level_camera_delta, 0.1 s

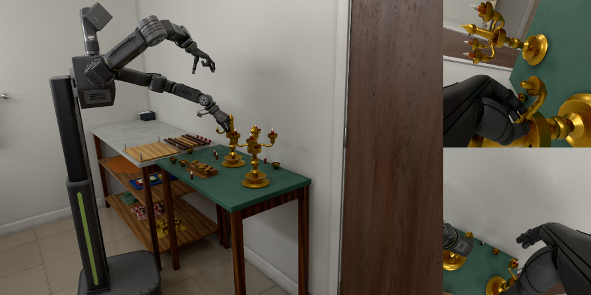R -101 143 1788, 0 100 0, 95 0 30, 81, tips 13 -11 103, 20 89 104, 5 90 105, -8 34 56, -18 33 50. L -4 481 1912, 36 89 27, -52 -5 85, 7, tips 12 -29 104, 20 -47 105, 5 -48 105, -9 -36 47, -18 -35 43. Base. Camera 695, -2 29 96, 100 6 0

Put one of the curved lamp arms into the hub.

R500500500t500500500i500500500m500500500r500500500l500500500 L500508500500500501493t501486495i499506498m499508496r500500500l500500500 B500500500
